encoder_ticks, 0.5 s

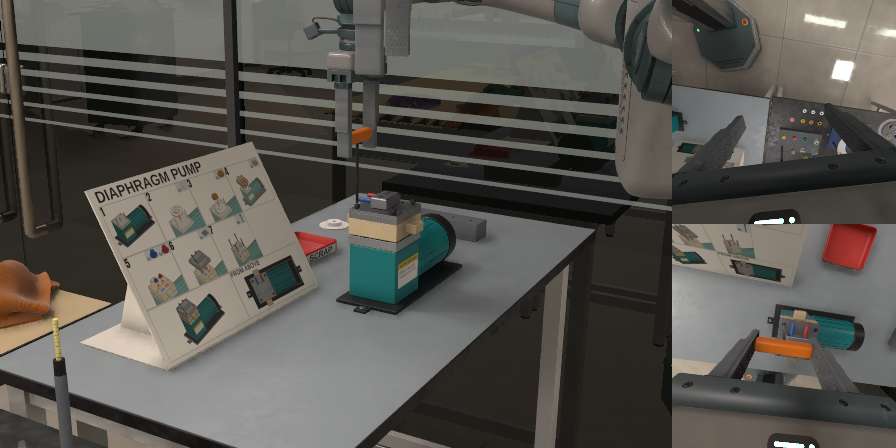R joints 100 45 -98 113 -84 87 84, 555 -217 287, 0 0 -100, -28 -96 0, 79. L joints 8 122 13 116 129 -94 29, 377 461 533, 0 0 -100, 0 100 0, 128. Torso joints 795. Base. Camera 205 1347 640, 23 -93 -30, -97 -24 0
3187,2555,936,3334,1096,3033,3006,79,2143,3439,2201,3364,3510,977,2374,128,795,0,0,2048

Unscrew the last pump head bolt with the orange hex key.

3204,2554,910,3335,1101,3016,3637,69,2142,3440,2202,3362,3512,976,2373,128,794,0,0,2048
